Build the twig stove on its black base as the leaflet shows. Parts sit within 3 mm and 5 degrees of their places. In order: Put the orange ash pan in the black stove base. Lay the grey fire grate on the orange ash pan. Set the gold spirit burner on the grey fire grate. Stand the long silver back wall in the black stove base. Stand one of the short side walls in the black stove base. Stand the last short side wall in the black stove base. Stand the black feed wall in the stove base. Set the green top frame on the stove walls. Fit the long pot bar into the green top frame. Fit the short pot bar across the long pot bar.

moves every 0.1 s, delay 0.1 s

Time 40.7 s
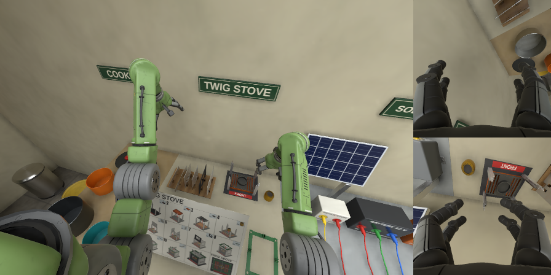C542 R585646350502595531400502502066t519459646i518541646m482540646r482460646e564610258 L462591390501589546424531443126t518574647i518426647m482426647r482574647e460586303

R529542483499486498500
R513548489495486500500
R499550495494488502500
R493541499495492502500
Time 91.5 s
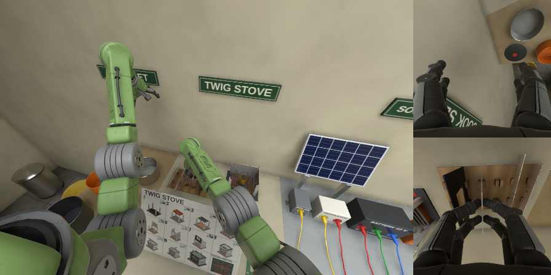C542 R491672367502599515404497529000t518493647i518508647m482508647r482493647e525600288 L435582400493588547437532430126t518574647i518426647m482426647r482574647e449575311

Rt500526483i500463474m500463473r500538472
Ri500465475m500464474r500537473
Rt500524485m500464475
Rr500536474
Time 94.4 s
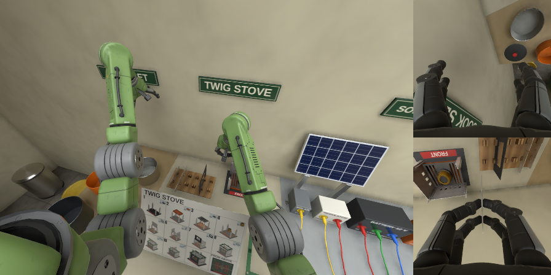C542 R531630368498593536405487528000t518495645i518506645m482506646r482495646e547599274 L435582400493588547437532430126t518574647i518426647m482426647r482574647e449575311

R517521497495498495500
R507513498498499497500
R503504498
hold
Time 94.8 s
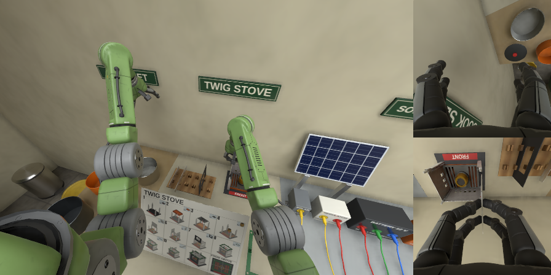C542 R540638367506596527403499525000t518495645i518506645m482506646r482495646e548600276 L435582400493588547437532430126t518574647i518426647m482426647r482574647e449575311

hold
hold
hold
hold
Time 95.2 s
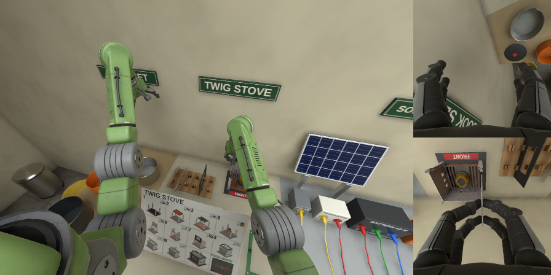C542 R540638367506596527403499525000t518495645i518506645m482506646r482495646e548600276 L435582400493588547437532430126t518574647i518426647m482426647r482574647e449575311

hold
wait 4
R500499498
R500500498499500500500
R500502498
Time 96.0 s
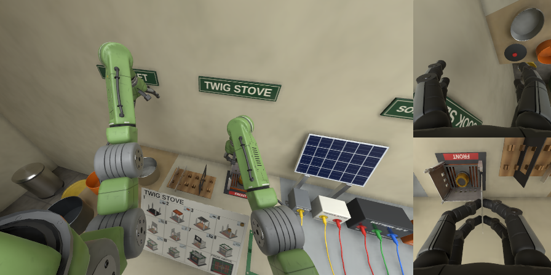C542 R540638367506596527403499526000t518495645i518506645m482506646r482495646e548600276 L435582400493588547437532430126t518574647i518426647m482426647r482574647e449575311

R501503498500500500500
R501504498
R501504498
R501505498
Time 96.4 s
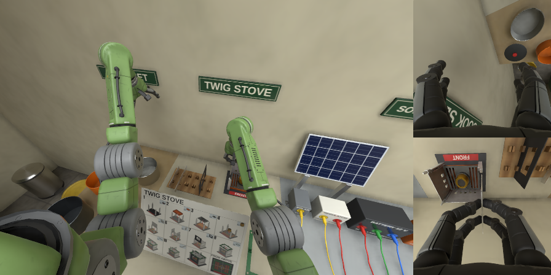C542 R540640367506596526403499525000t518495645i518506645m482506646r482495646e548601276 L435582400493588547437532430126t518574647i518426647m482426647r482574647e449575311

R501505498
R501504498
R501503498
R501504498
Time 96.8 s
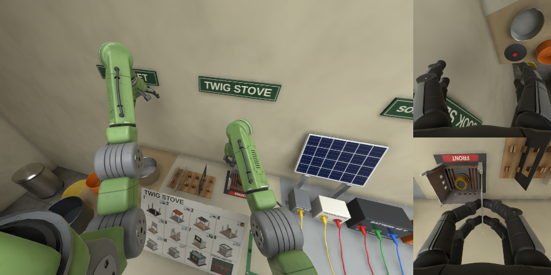C542 R540643367506596526403499526000t518495645i518506645m482506646r482495646e548602276 L435582400493588547437532430126t518574647i518426647m482426647r482574647e449575311

R500504498
R500502498499500500500
hold
R501500499498500501500
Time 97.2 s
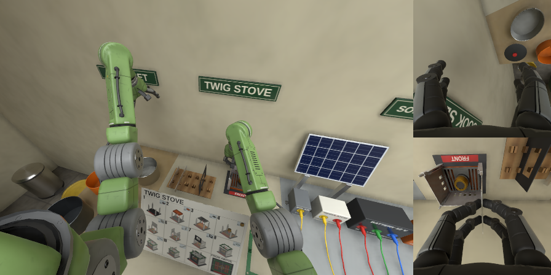C542 R540644367506596526403499526000t518495645i518506645m482506646r482495646e548602276 L435582400493588547437532430126t518574647i518426647m482426647r482574647e449575311

R501501499497500501500
R502501500496500501500
R502502501496500501500
R502502502495500501500
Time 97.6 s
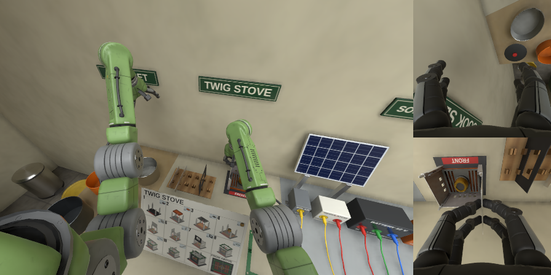C542 R540645367505597523403499526000t518495645i518506645m482506646r482495646e548601278 L435582400493588547437532430126t518574647i518426647m482426647r482574647e449575311

R502502502495500501500
R502503502496500501500
R501504501497500501500
R501504500
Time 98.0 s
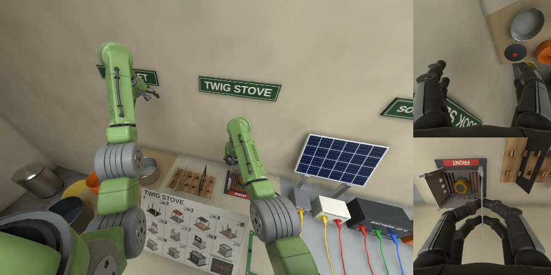C542 R541647369504599517403500526000t518495645i518506645m482506646r482495646e549598282 L435582400493588547437532430126t518574647i518426647m482426647r482574647e449575310

R501505499
R501505499
R501503499
hold
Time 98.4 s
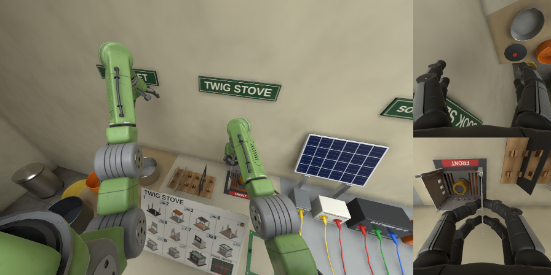C542 R541649369504599515403500526000t518495645i518506645m482506646r482495646e549599283 L435582400493588547437532430126t518574647i518426647m482426647r482574647e449575311

hold
R501499498
hold
R501502498
R501511498
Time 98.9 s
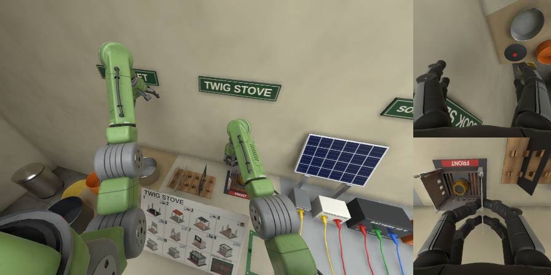C542 R541650369504599515403500526000t518495645i518506645m482506646r482495646e549599283 L435582400493588547437532430126t518574647i518426647m482426647r482574647e449575311

R501520498
R501524498
R500525498
R500525498
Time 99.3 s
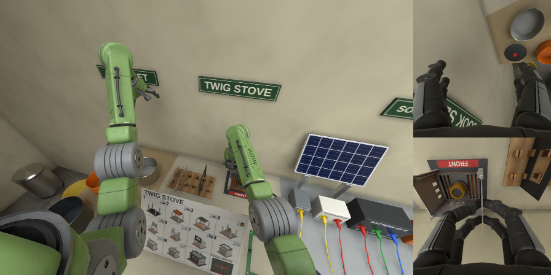C542 R541658369504599515403500526000t518495645i518506645m482506646r482495646e549602283 L435582400493588547437532430126t518574647i518426647m482426647r482574647e449575311

R500524498
R501523498
R500519498
R500515498
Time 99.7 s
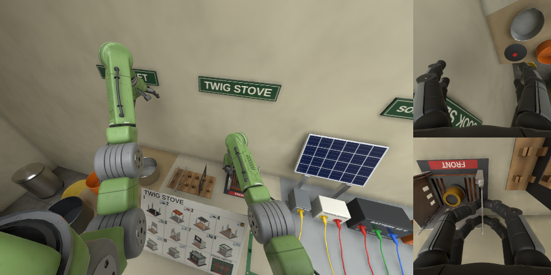C542 R541669369504599515403500526000t518495645i518506645m482506646r482495646e549606283 L435582400493588547437532430126t518574647i518426647m482426647r482574647e449575311

R500509498
hold
hold
R500499498
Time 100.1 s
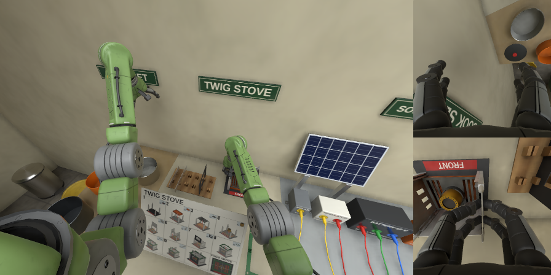C542 R541672369504599515403500526000t518495645i518506645m482506646r482495646e549608283 L435582400493588547437532430126t518574647i518426647m482426647r482574647e449575311

hold
Rt500515492i500477487m500477487r500524487
Rt500503499i500496499m500496499r500504499
Rt500499500i500501500m500501500r500499500
Rt500499500i500501500m500501500
R501500498t500499499i500502499m500501499r500499499
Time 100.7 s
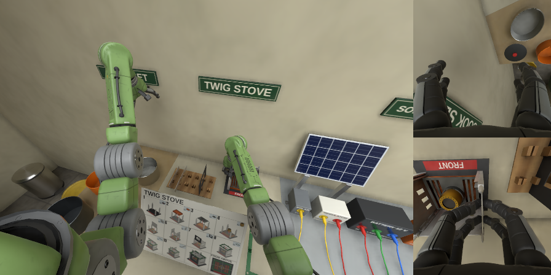C542 R540672370504599515403500526000t518493646i518508646m482508647r482493647e549608283 L435582400493588547437532430126t518574647i518426647m482426647r482574647e449575311

Rt500498499i500502499m500502499r500499499
Rt500493500i500507500m500507500r500492500
Rt500492501i500507501m500508501r500490500
Rt500494501m500506501r500493500
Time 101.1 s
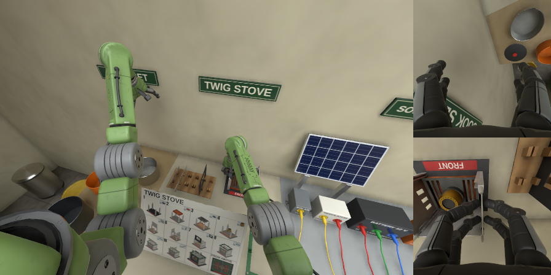C542 R541672369504599515403500526008t518488646i518512646m482512646r482489646e549608283 L435582400493588547437532430126t518574647i518426647m482426647r482574647e449575311

Rr500497500
hold
hold
R501487499
R500473498
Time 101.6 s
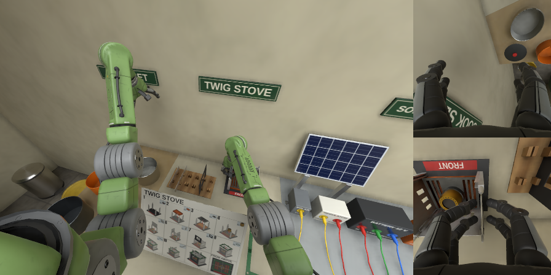C542 R541671369504599515403500526016t518484646i518516646m482516647r482484646e549607283 L435582400493588547437532430126t518574647i518426647m482426647r482574647e449575311

R497462497502499501500
R492458496504499503500
R481459493509499505500
R469465491512499506500
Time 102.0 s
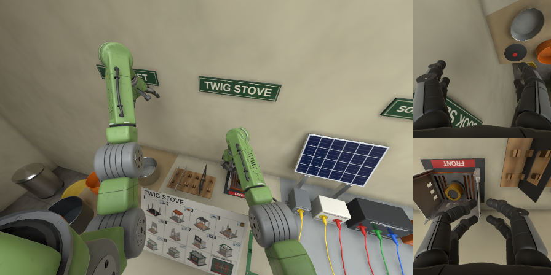C542 R538656369501598520403496525016t518484646i518516646m482516647r482484646e549604281 L435582400493588547437532430126t518574647i518426647m482426647r482574647e449575311

R459476490511499505500
R453484491507500504500
R450497492500501500500
R450508494493502497500
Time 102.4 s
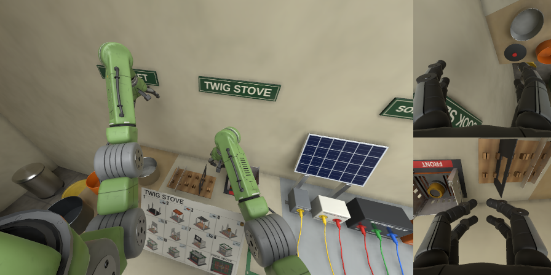C542 R517647366496595532404488524016t518484646i518516646m482516647r482484646e542605274 L435582400493588547437532430126t518574647i518426647m482426647r482574647e449575312

R455518495489503495500
R463524495488503494500
R477526495491502496500
R489522496495501499500
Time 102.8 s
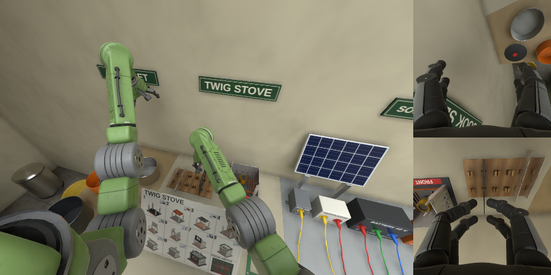C542 R502657364504599517404500528016t518484646i518516646m482516647r482484646e532598282 L435583400493588547437532430126t518574647i518426647m482426647r482574647e450575310

R498513497
hold
hold
hold
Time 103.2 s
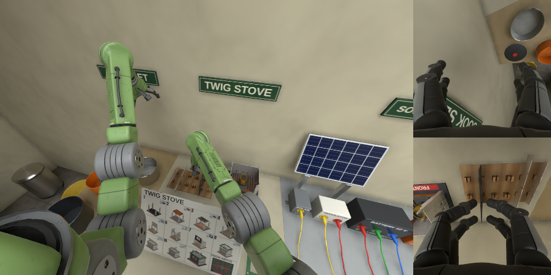C542 R501660364504599515404500529016t518484646i518516646m482516647r482484646e531599284 L435582400493588547437532430126t518574647i518426647m482426647r482574647e449575311

hold
hold
hold
hold
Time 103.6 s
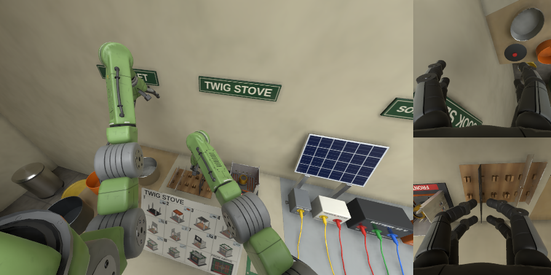C542 R501661364504599515404499529016t518484646i518516646m482516647r482484646e531599283 L435583400493588547437532430126t518574647i518426647m482426647r482574647e449575311

hold
R503506498
R504514498501499502500
R504519498
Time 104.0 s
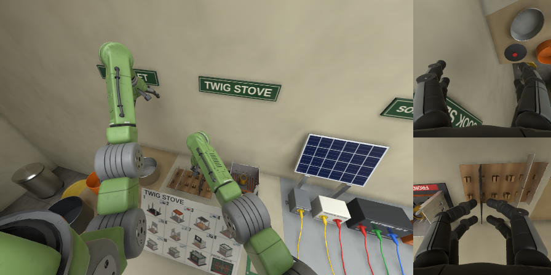C542 R501662364504599515404499529016t518484646i518516646m482516647r482484646e531599284 L435582400493588547437532430126t518574647i518426647m482426647r482574647e449575311

R502519498
R501517499
R501515499
R501508499
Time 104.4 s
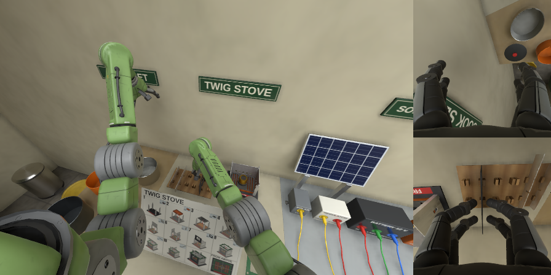C542 R502670364502599516404498528016t518484646i518516646m482516647r482484646e532603283 L435582400493588547437532430126t518574647i518426647m482426647r482574647e449575311

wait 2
R501499498
Rt500502500i500498500m500497500r500502500
Rt500505500i500495500m500495500r500504500
Rm500495500r500504500
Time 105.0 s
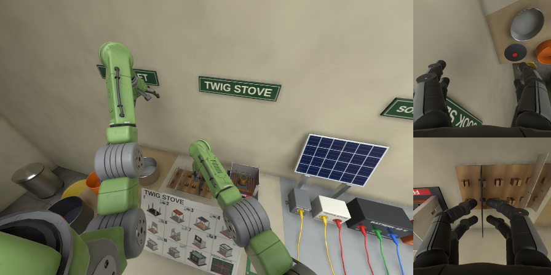C542 R502672364502599516404498528014t518485646i518515646m482515647r482484646e532604283 L435582400493588547437532430126t518574647i518426647m482426647r482574647e449575311

Rt500505500i500495500m500495500r500505500
Rt500505500i500495500m500495500r500505500
Ri500495500m500495500r500505500
Rt500505500i500495500m500494500r500505500
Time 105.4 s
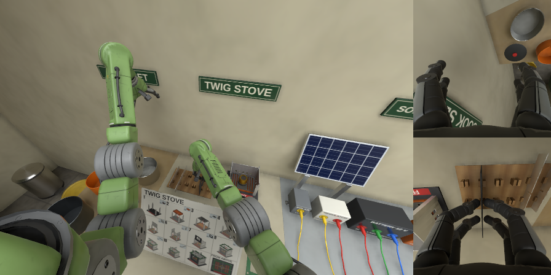C542 R502672364502599516404498528002t518491646i518509647m482509647r482490647e532604283 L435582400493588547437532430126t518574647i518426647m482426647r482574647e449575311

Rt501500500i500495500r500505500
Rt500505498i500493497m500492496r500507497
Rt500515492i500478487m500478487r500521488
Rt500525485i500467477m500467477r500533477
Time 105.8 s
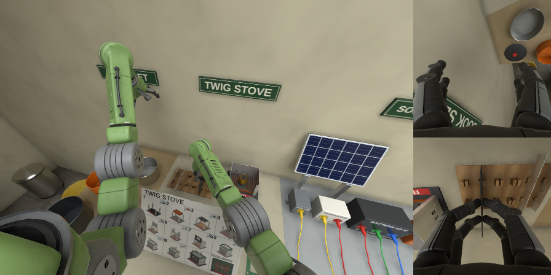C542 R502672364502599516404498528000t519492647i518507647m482507647r482492647e532604283 L435582400493588547437532430126t518574647i518426647m482426647r482574647e449575311

Rt500527483i500465474m500464474r500536474
Rr500535475
Rt500525484
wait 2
R501489498
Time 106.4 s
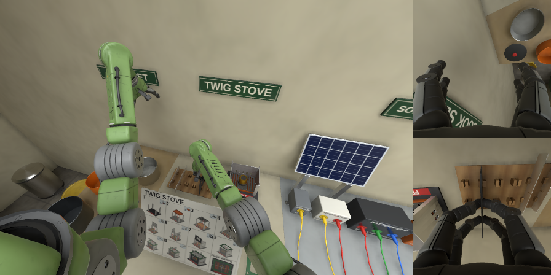C542 R502672364502599516404498528000t518494646i518505646m482505646r482494646e532604283 L435582400493588547437532430126t518574647i518426647m482426647r482574647e449575311

R501479498
R502473498501499501500
R504471497501497500500
R508463495503492499500
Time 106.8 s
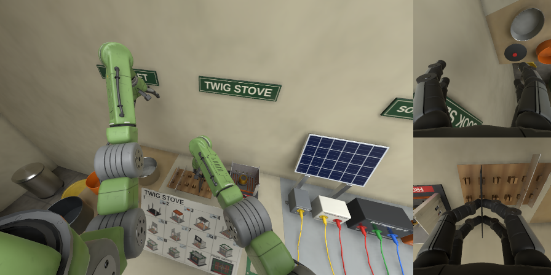C542 R502665364502599517404497527000t518494646i518505646m482505646r482494646e533602282 L435582400493588547437532430126t518574647i518426647m482426647r482574647e449575311

R513456494505487499500
R517455492506483499500
R520456491506481498500
R521459491506481497500
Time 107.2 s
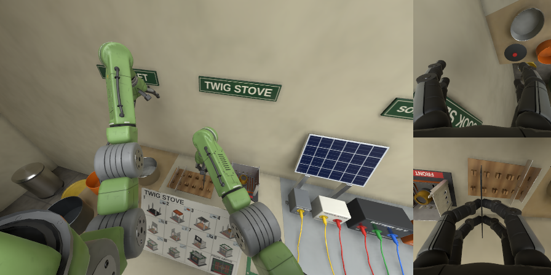C542 R506649362499597523401497511000t518494646i518505646m482505646r482494646e536600276 L435582400493588547437532430126t518574647i518426647m482426647r482574647e449575311

R523461491506481497500
R524464491506481497500
R527465491506481497500
R530469490505481496500e514502493 Le500499501
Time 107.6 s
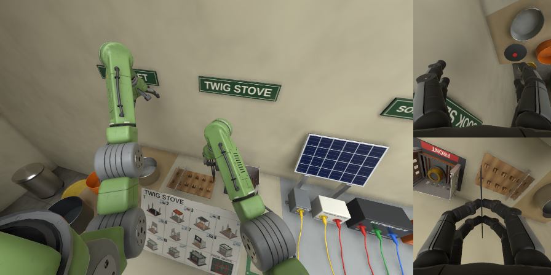C542 R516631359495595532402502480000t518494646i518505646m482505646r482494646e543600269 L435582400493588547437532430126t518574647i518426647m482426647r482574647e449575311

R533472490504481496500
R536477490503480496500
R537481490502480495500
R538488491501480495500
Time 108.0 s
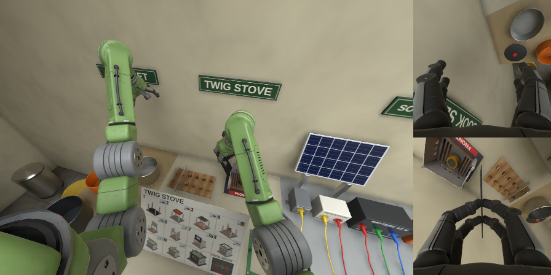C542 R530619355491593536412509454000t518494646i518505646m482505646r482494646e550599266 L435581400493588547437532430126t518574647i518426647m482426647r482574647e449574311

R537493492500480496500 L501499498
R534499493498480497500
R531504494497481497500
R527508496496481497500
